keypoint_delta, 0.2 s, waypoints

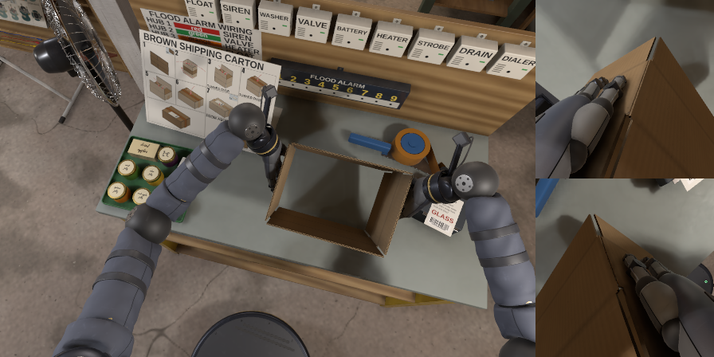R 240 743 278, -88 39 27, 37 92 -12, 31, tips 56 103 75, 27 144 96, 4 154 101, -18 145 98, -40 121 88. L 91 745 323, 88 39 -27, 38 -92 -10, 33, tips 56 -103 75, 27 -146 93, 4 -157 97, -18 -148 92, -40 -125 82. Base. Camera 992, -1 93 37, 100 1 0

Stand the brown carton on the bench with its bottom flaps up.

R496523522501498494481470484t499500500i499492508m500492509r499494506l500501497 L520521525490498481501470464t501500501i500506507m500513514r500506508l500503504
